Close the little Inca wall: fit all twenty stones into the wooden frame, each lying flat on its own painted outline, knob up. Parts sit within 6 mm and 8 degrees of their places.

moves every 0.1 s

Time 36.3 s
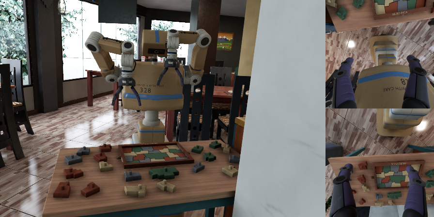C514 R454580590500600500598500518126t500426646i500574647e405499614 L514554622499600501402500482126t500575646i500426647e561484657

R500499501 L501499501
R500497501 L501497502
R501491502e500502493 L500492502e499494499
R501484502e499499489 L500485502e499487498
R500478501e500494490 L500479501e498482498
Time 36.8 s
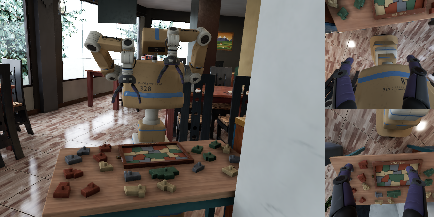C514 R454575590500600500598500518126t500426646i500574647e404499612 L514549622499600501402500481126t500575646i500426647e560481657

R500474501e501490493 L500474501e496480501
R501475502e502487495 L501475502e497479502
R501477502e502484498 L501477502e498480501
R501478501e502481500 L501478501e498481500
R500479501e502481500 L500479501e498481499
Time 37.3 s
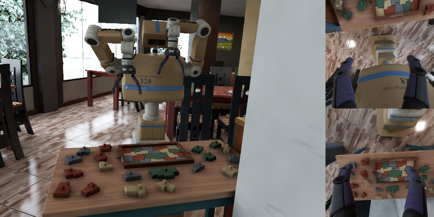C514 R454562590500600500598500518126t500426646i500574647e404491610 L514536622499600501402500482126t500575646i500426647e559470658

R500479501e502481500 L500479501e499481499
R501480501e502481500 L501480501e499482498
R501479501e502480501 L501479501e499481499
R501478501e501480500 L500479502e499481499
R500479502e501481500 L500480502e499481498
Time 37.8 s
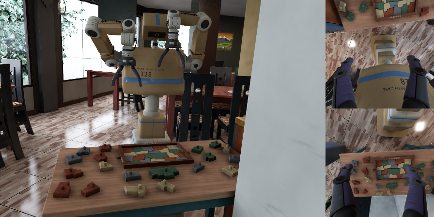C514 R454551590500600500598500518126t500426646i500574647e405480611 L514525622499600501402500482126t500575646i500426647e559459658

R500479502e501480500 L501480501e499481498
R500483501e501482499 L501483501e501483496
R501489501e501487497 L501488501e503487494
hold
hold
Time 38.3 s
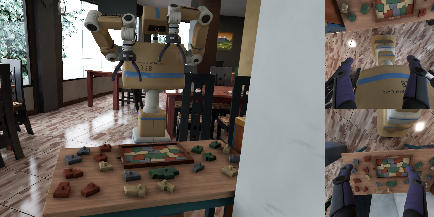C514 R454546590500600500598500518126t500426646i500574647e405471610 L515520622499600501402500482126t500575646i500426647e559451657

L500499502
hold
hold
B500500499
B503501492
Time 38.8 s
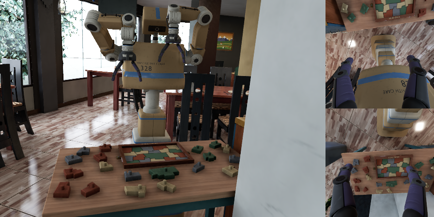C514 R453546590500600500598500518126t500426646i500574647e405472611 L514519622499600501402500482126t500575646i500426647e559451657

B508503480
B514504467
B519505454
B522506444
B526507436
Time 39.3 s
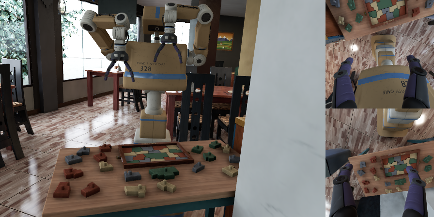C514 R442546587500600500600500502126t500426646i500574647e398472615 L507520609500600501400500498126t500575646i500426647e558451639

B528507431
B530507427
R500498501 B529507428
B529507428
B527507432
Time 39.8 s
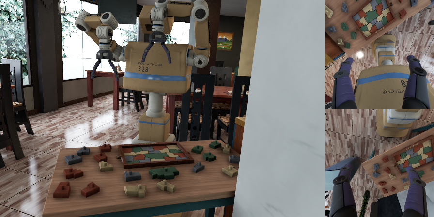C514 R422546588500600500597500474126t500426646i500574647e388472627 L491519591500600501403500525126t500575646i500426647e547451606

B524507441
B521506449
B517504459
B511503472
B505502486
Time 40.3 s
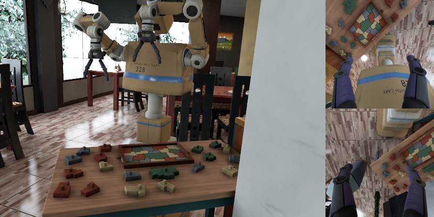C514 R411546590500600500591500459126t500426646i500574647e383471635 L479519582500600501408500540126t500575646i500426647e537451587

hold
hold
hold
hold
L504503498500498500500t500493500i500507500
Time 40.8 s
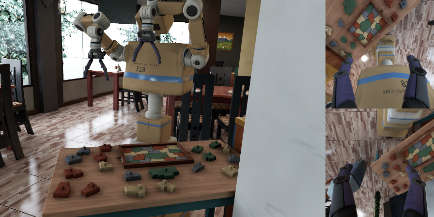C514 R411546591500600500591500459126t500426646i500574647e383472635 L480520582500600501408500540126t500574646i500426647e536451586

L509508496500495500500t500488500i500512500e508502492
L519519490500488500500t500489500i500512500e520504486
L530529483500480501500t500491500i500511500e528509476
L539536476500474501500t500493500i500511500e534516468
L544538472500470500500t500494500i500511500
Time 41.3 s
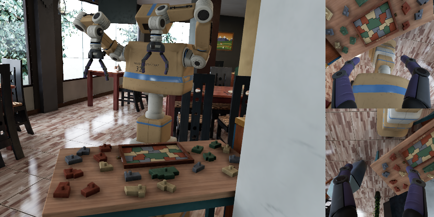C514 R411546591500600500591500459126t500426646i500574647e383471635 L494535573500600501400499506097t500558646i500445647e548456575

L546538472499468500500t500495500i500511500
L546537473499469500500t500494500i500511500
L545538473500469500500t500493500i500511500
L545539472500468500500t500492500i500511500
L545538471499468499500t500492500i500512500e534528489
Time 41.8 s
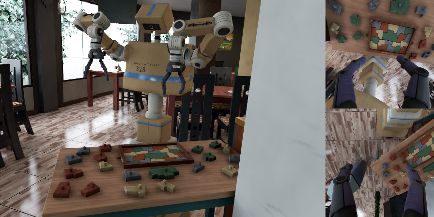C514 R412546590500600500591500459126t500426646i500574647e382471635 L518557556499600502415500448071t500548646i500461647e570471561

L545537472499469499500t500492500i500511500e532528493
L545538472499468500500t500492500i500505500e533530495
L544537472499469500500t500492500i500504500
L545538471499468499500t500489500
L544537471499468499500t500493499i500514497
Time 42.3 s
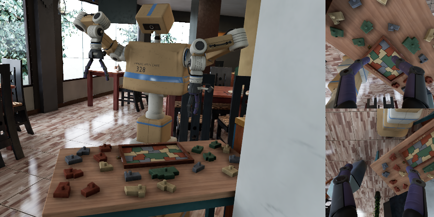C514 R412545590500600500591500459126t500426646i500574647e383471635 L543579540499600502461501408049t500535646i500469647e588488559

L544537471499469499500i500501500
L544537471498469499500t500498500
L545538470498468499500i500494501e512529501
L544537470499468500500e509531500
L544538470499468500500e502530497
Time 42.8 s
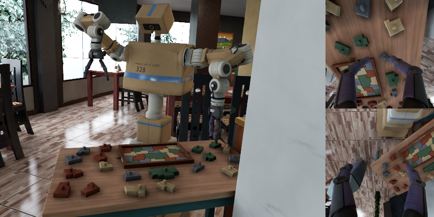C514 R412545590500600500591500459126t500426646i500574647e383472636 L567601523499600502520502402045t500531646i500470647e597505560

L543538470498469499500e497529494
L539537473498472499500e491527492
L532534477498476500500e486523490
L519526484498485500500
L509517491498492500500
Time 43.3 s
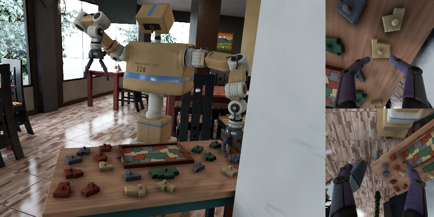C514 R412545590500600500591500459126t500426646i500574647e382471636 L584620512500600501558501419045t500531646i500470647e593518556

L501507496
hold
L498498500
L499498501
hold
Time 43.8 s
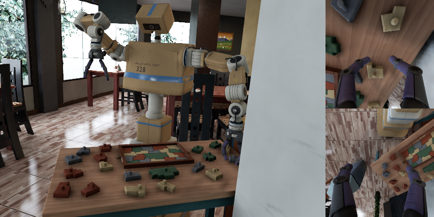C514 R412545590500600500591500459126t500426646i500574647e382471635 L585621511500600500559500420045t500531646i500470647e592520556

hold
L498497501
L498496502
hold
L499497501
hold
